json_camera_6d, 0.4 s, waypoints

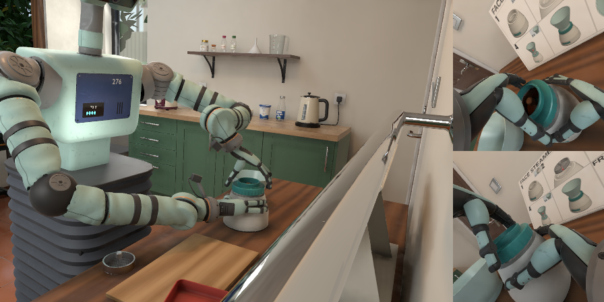R 52 136 981, 39 -7 92, 91 14 -38, 81, tips 13 -13 102, 18 94 101, 4 99 99. L 60 98 982, -6 97 22, -100 -5 -4, 81, tips 10 19 99, 18 -98 99, 3 -96 102. Base. Camera 417, 6 -97 -22
{"right": {"position": [0.052, 0.136, 0.981], "rotation": [0.104, -0.988, -0.115, 0.914, 0.140, -0.381], "gripper": 0.081, "thumb": [0.013, -0.013, 0.102], "index": [0.018, 0.094, 0.101], "middle": [0.004, 0.099, 0.099]}, "left": {"position": [0.060, 0.098, 0.982], "rotation": [0.026, 0.223, -0.975, -0.998, -0.055, -0.039], "gripper": 0.081, "thumb": [0.010, 0.019, 0.099], "index": [0.018, -0.098, 0.099], "middle": [0.003, -0.096, 0.102]}, "base": [0.000, 0.000, 0.000]}

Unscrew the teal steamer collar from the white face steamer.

{"right": {"position": [0.053, 0.136, 0.982], "rotation": [0.102, -0.988, -0.113, 0.914, 0.139, -0.382], "gripper": 0.081, "thumb": [0.012, 0.026, 0.104], "index": [0.017, 0.071, 0.106], "middle": [0.004, 0.086, 0.102]}, "left": {"position": [0.061, 0.099, 0.982], "rotation": [-0.608, 0.134, -0.783, -0.792, -0.184, 0.583], "gripper": 0.081, "thumb": [0.013, 0.018, 0.099], "index": [0.018, -0.096, 0.100], "middle": [0.003, -0.097, 0.101]}, "base": [0.000, 0.000, 0.000]}
